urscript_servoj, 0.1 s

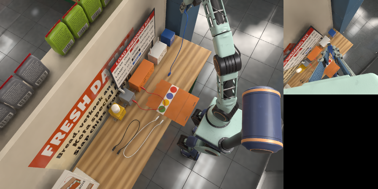R joints 8 15 -39 55 13 94 -7, 457 -291 565, 28 -19 -94, -57 -82 0, 15. Torso joints 394. Base. Camera 166 489 1451, 24 -27 -93, -85 -52 -7
servoj([0.1336, 0.2613, -0.6825, 0.9571, 0.2221, 1.6335, -0.1176])
rq_move(227)
set_torso([0.394])
set_base([0.000, 0.000, 0.0000])

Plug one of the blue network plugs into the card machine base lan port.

servoj([0.1349, 0.2624, -0.6817, 0.9549, 0.2234, 1.6361, -0.1211])
rq_move(240)
set_base([0.000, 0.000, -0.0002])
